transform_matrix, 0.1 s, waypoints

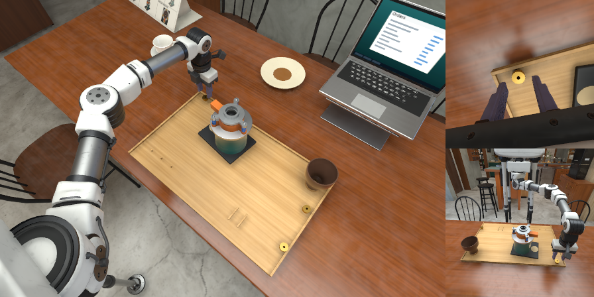R 865 257 795, 0 -1 -100, -6 -100 1, 41. Base. Camera 385 -250 1537, 38 34 -86, 64 -77 -2
matrix: 0.998 -0.064 -0.004 0.865 -0.064 -0.998 -0.010 0.257 -0.003 0.011 -1.000 0.795; gripper: 0.041
base: 0.000 0.000 0.000

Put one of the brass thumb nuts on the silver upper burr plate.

matrix: 0.998 -0.061 0.000 0.865 -0.061 -0.998 -0.006 0.256 0.000 0.006 -1.000 0.787
